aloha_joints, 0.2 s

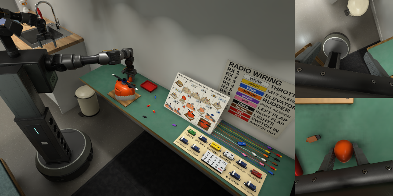R joints 23 94 -46 75 -69 9 109, 280 -751 14, 0 0 -100, 57 82 0, 44. L joints 143 -13 -133 90 -30 51 -159, 484 -41 289, 0 0 -100, 0 -100 0, 110. Torso joints 723. Base. Camera -1130 -758 1113, 72 -8 -69, -10 -99 0
[2.500, -0.227, -2.324, 1.569, -0.527, 0.898, -2.775, 1.00, 0.401, 1.637, -0.809, 1.306, -1.197, 0.166, 1.907, 0.40, 0.723, 0.000, 0.000, 0.000]

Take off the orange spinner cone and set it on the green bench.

[2.500, -0.227, -2.324, 1.569, -0.527, 0.898, -2.775, 1.00, 0.401, 1.634, -0.807, 1.302, -1.200, 0.165, 1.904, 0.54, 0.723, 0.000, 0.000, 0.000]
